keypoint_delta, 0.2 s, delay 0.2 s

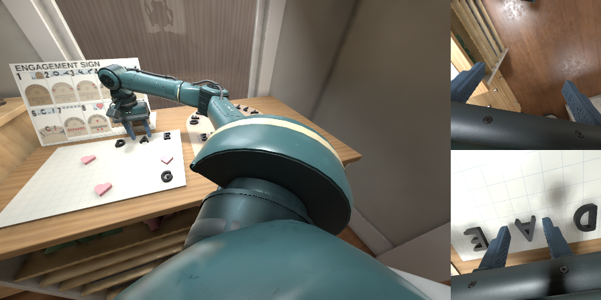R -326 331 482, 1 100 1, -96 1 -28, 46. L -386 59 -143, 0 100 0, -31 0 -95, 110. Base. Head -72 40. Camera 1195, 0 64 76, 100 0 0

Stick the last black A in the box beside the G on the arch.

R501508503500501497500501497 L500500500 B500500500
